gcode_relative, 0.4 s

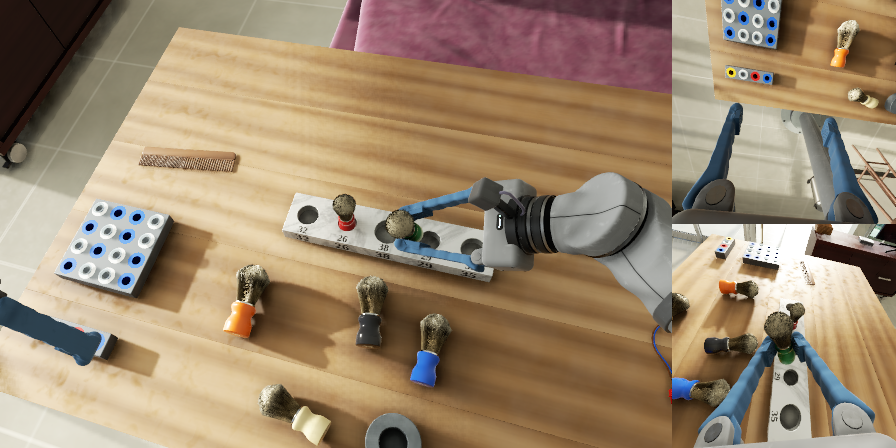R 601 -353 104, 43 71 -56, 90 -30 31, 25. L 518 81 223, 0 0 -100, -46 -89 0, 124. Camera 298 -256 718, 48 0 -88, -18 -98 -10

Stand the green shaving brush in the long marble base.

T1 G91 G1 X8.1 Y-26.3 Z-23.7 A12.8 B8.3 C-2.5 S0.0
